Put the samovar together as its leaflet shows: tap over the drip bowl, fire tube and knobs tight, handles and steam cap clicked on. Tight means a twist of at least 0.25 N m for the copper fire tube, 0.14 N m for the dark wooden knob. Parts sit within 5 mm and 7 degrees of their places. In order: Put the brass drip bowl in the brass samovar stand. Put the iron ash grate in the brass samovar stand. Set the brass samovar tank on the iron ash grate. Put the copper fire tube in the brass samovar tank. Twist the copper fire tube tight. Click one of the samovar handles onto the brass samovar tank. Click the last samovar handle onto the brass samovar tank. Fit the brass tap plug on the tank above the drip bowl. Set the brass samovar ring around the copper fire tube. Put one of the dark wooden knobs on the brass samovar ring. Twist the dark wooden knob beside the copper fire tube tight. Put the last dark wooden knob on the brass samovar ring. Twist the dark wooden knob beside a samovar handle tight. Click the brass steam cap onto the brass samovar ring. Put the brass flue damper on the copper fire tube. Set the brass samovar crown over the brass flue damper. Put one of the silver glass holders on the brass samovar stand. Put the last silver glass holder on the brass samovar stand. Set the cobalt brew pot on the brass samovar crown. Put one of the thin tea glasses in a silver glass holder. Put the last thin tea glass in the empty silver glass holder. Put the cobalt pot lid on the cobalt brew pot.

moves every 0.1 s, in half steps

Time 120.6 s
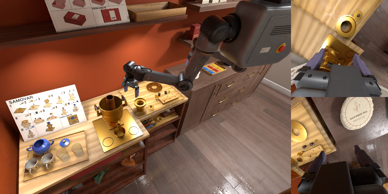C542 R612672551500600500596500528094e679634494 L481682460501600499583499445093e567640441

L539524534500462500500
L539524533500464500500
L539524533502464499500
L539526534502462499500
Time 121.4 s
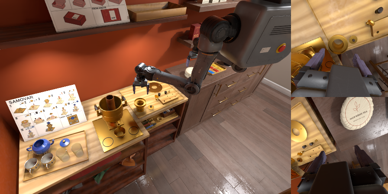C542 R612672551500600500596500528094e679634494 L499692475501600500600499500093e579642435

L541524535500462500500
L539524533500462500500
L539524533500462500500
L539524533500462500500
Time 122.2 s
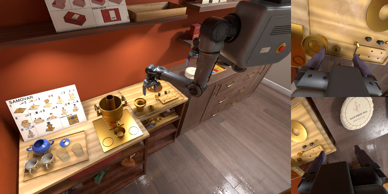C542 R612672551500600500596500528094e679634494 L516703490500600500583500556093e585642431

L539524534500464500500
L539524534500464500500
L539524534500462500500
L539524534500462500500
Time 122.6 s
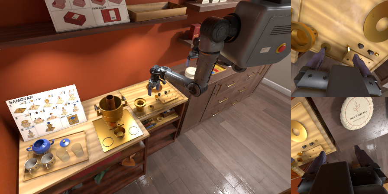C542 R612672551500600500596500528094e679634494 L525709497500600500564500577093e586642432

L537522532500466500500
L529518524502474500500
L521512516502482500500
L510504509500490500500
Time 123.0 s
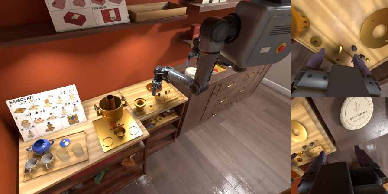C542 R612672551500600500596500528094e679634494 L532713502500600501546499589093e588641435

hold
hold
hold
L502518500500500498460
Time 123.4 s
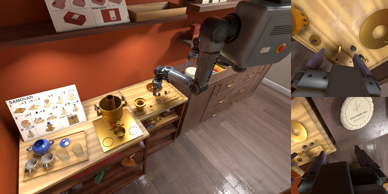C542 R612672551500600500596500528094e679634494 L532713503500600501545500589093e587641436

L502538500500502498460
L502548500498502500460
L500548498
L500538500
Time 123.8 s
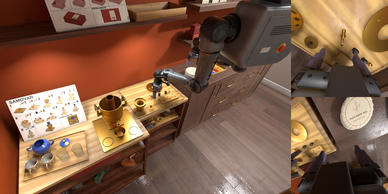C542 R612672551500600500596500528094e679634494 L532723503501600500545500589083e589641440

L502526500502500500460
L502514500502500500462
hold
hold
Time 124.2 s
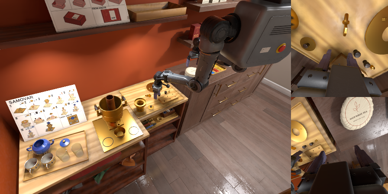C542 R612672551500600500596500528094e679634494 L533726503501600500545499589052e590641442

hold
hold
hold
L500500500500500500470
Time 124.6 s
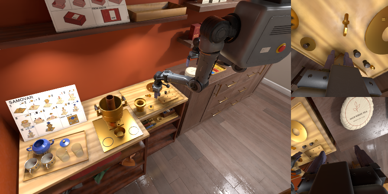C542 R612672551500600500596500528094e679634494 L532726503501600500545499589031e590641442

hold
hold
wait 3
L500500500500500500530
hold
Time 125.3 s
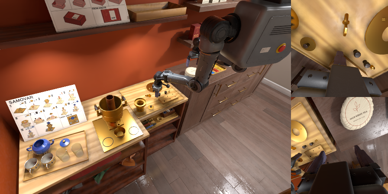C542 R612672551500600500596500528094e679634494 L533726503501600500545499589000e590641442

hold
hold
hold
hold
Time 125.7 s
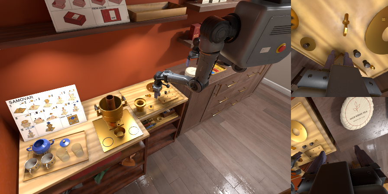C542 R612672551500600500596500528094e679634494 L533726503501600500545499589030e590641442

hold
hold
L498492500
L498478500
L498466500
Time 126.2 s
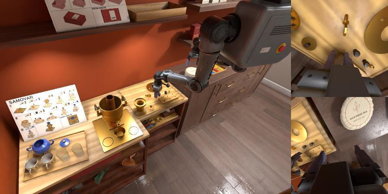C542 R612672551500600500596500528094e679634494 L532724503501600501545499589030e590641441

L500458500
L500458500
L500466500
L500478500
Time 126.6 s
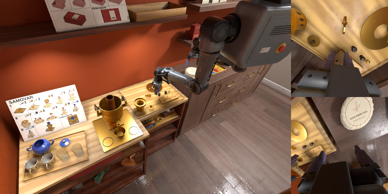C542 R612672551500600500596500528094e679634494 L532715503500600501545499589030e588641437

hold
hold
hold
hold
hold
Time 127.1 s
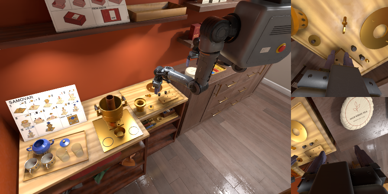C542 R612672551500600500596500528094e679634494 L532714503501600500545499589030e588641436

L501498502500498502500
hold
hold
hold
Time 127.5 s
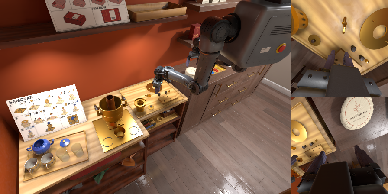C542 R612672551500600500596500528094e679634494 L532714503500600500545500590030e587641436

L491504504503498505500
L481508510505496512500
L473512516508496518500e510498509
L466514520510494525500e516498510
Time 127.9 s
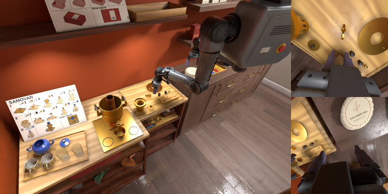C542 R612672551500600500596500528094e679634494 L528716506489599505542500591030e588641437

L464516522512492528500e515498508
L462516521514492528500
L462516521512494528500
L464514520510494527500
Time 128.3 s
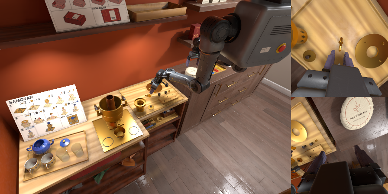C542 R612672551500600500596500528094e679634494 L519720510468594512537500593030e591641439

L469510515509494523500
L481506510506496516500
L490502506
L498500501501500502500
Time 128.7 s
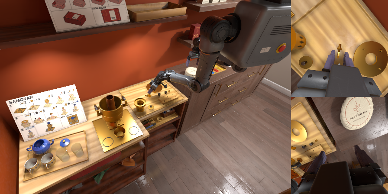C542 R612672551500600500596500528094e679634494 L516721513459590515535500594030e590641440

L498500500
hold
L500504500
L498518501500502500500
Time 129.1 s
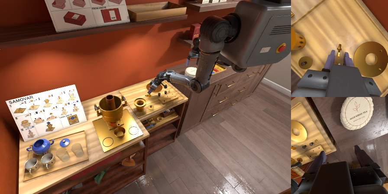C542 R612672551500600500596500528094e679634494 L516722512459590515535500594030e590641440

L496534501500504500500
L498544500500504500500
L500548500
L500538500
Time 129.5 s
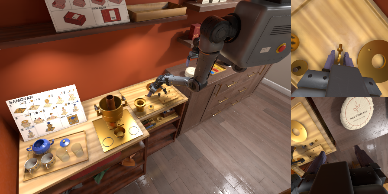C542 R612672551500600500596500528094e679634494 L515731512459590516537500593030e588641443

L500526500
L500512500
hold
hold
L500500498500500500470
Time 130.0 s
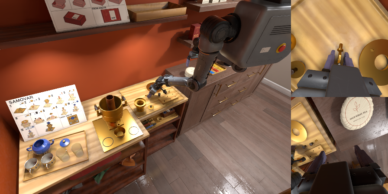C542 R612672551500600500596500528094e679634494 L515734512459590516537500593030e587641444

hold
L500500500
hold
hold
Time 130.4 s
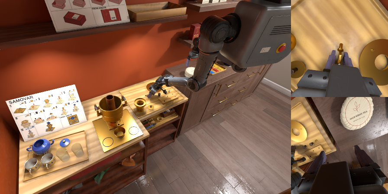C542 R612672551500600500596500528094e679634494 L515734512459590516537500593019e587641444

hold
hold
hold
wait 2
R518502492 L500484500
